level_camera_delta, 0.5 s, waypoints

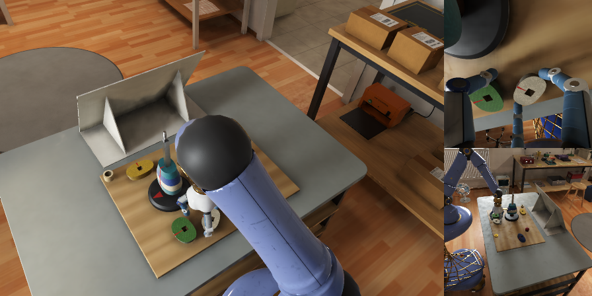R -1 830 482, 0 100 0, 96 0 -26, 80, tips 0 -47 147, 41 24 146, -42 24 147. Base. Camera 861, 5 74 67, 100 -6 0

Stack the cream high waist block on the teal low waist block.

R501500500500500500473t500511499i487492498m513493498 B500500500
